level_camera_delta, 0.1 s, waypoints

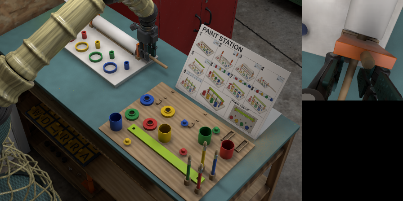R -16 1343 1529, 0 100 0, 71 0 70, 30. Base. Camera 1407, 0 73 68, 100 0 0

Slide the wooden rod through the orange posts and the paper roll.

R520500470501501500500 B500500500
